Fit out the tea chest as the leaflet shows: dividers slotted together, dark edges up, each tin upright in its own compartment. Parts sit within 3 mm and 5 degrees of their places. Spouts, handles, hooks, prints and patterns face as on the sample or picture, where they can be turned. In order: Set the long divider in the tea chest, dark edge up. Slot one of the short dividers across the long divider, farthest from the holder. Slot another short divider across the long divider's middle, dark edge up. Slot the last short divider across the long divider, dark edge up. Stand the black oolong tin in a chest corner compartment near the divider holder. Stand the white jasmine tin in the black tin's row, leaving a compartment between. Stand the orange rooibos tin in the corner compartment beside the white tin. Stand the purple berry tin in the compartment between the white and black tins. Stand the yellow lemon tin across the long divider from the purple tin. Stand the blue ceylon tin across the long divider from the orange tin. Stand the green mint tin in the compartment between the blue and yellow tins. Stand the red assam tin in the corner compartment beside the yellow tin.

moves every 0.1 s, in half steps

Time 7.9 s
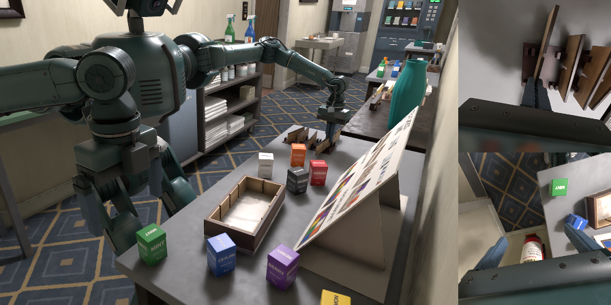C526 R459577350500600500555500583110e386534352 L599621528500600500423500564004e537542564

L500484500
L500470500
L498456497
L493446490
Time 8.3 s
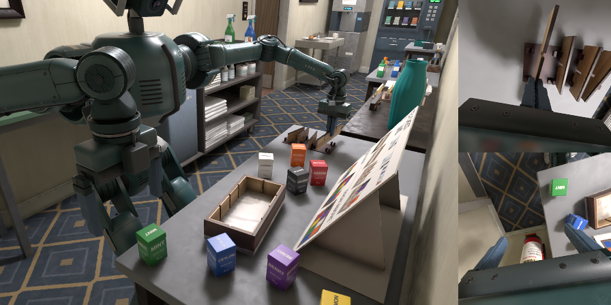C526 R459577350500600500555500583110e386534352 L598614528500600500423500564004e536541565

L476438468
L458438444500498503500
L443450423501496502500e499480498
L436468411500494500500e506478488
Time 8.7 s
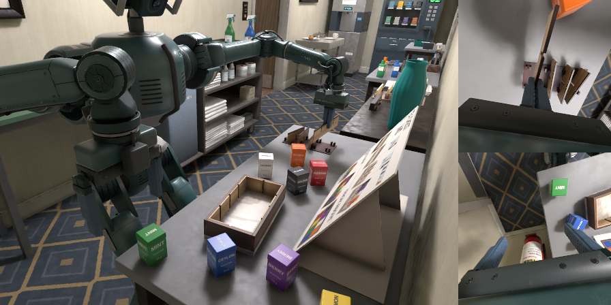C526 R459577350500600500555500583110e386534352 L588602514500600500422500562004e535537567

L432484406500494500500
L430492405498494501500
L428496404498492501500
L428500404498492501500
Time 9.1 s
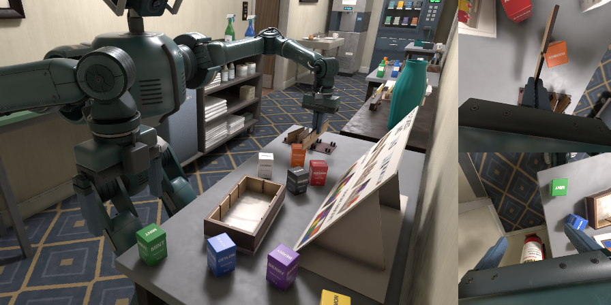C526 R459577350500600500555500583110e386534352 L573600494500600500419500558004e538534561

L430500405500494500500e525478446
L431500404500494500500e527474435
L430498403500494500500e526478428
R500500500 L428500404498492501500e524484422
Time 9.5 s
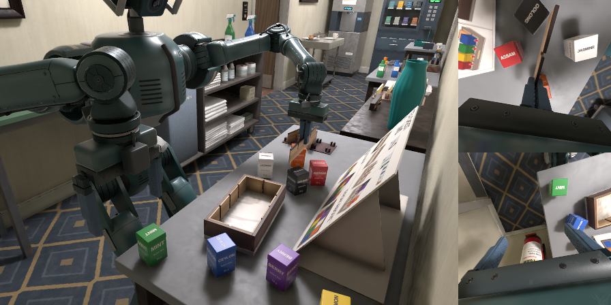C526 R459577350500600500555500583110e386534352 L558600473500600500416500554004e543529547

L428500404498492501500e521484417
L431500404498494501500e516484408
L431500404500494500500e511486404
L430498405500494500500e505488399
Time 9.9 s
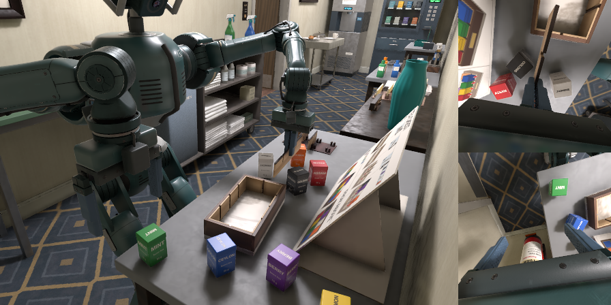C526 R459577350500600500555500583110e386534352 L542601452500600501413500550004e547526528

L428500404500494500500e498490397
L431500404497494500500e490492396
L430502405497494500500
L431504407500494500500
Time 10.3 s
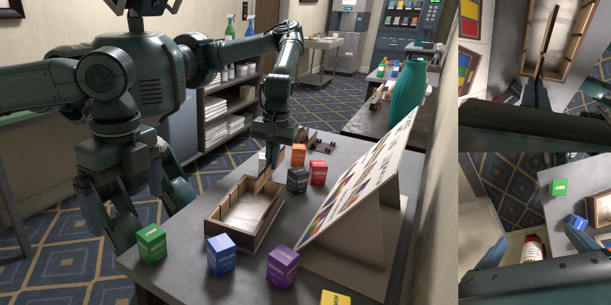C526 R459577350500600500555500583110e386534352 L526601432500600500411500546004e545524505

L434508412500494500500
L442510421
L455512439
L469516458
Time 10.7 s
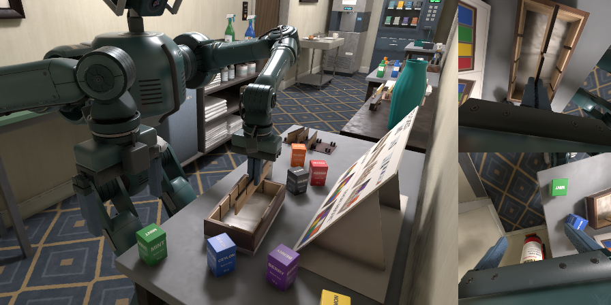C526 R459577350500600500555500583110e386534352 L515603416500600501410500544004e539527486

L484516475
L492516486
L496508495
hold
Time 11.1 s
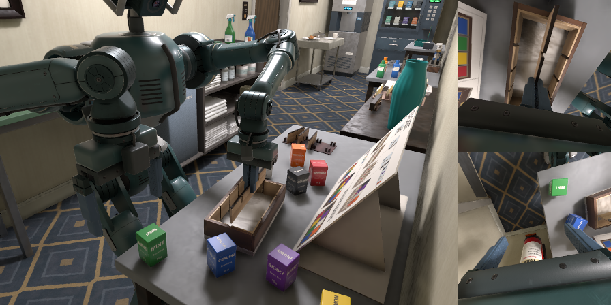C526 R459577350500600500555500583110e386534352 L513606414500600500410500544004e537529482

hold
hold
L500502500
L500506503
L498508504
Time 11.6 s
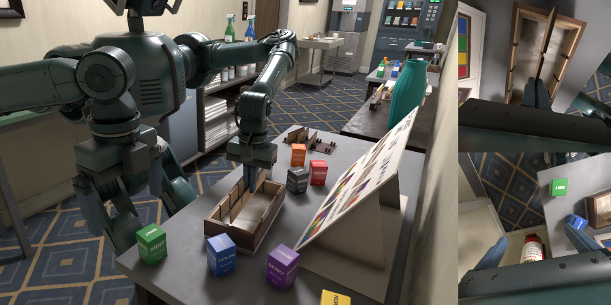C526 R459577350500600500555500583110e386534352 L513607414500600500410500544004e537529482

L498508501
L500510500
L500512500
L500512500
